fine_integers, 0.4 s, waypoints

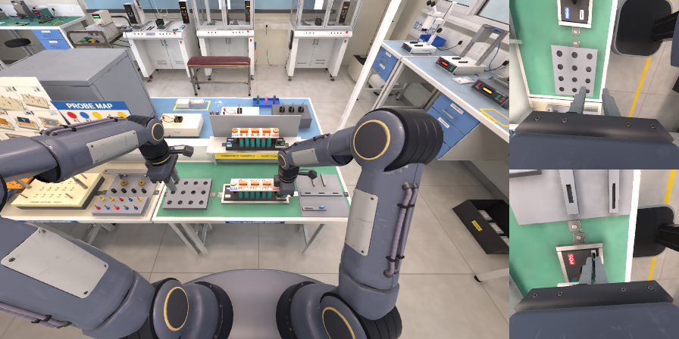R 457 -116 50, 0 0 -100, -100 1 0, 4. L 418 273 187, 0 0 -100, -100 0 0, 30. Base. Head 0 50. Camera 50 1 696, 64 0 -77, 0 -100 0
45721,-11617,4982,-22135,22254,55,388,41771,27260,18677,22184,-22215,17,2984,0,0,0,-8,8711

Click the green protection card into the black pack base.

45709,-11588,4919,-22119,22246,87,1388,41769,27264,18645,22184,-22213,18,2984,-4,-4,-1,-17,8711
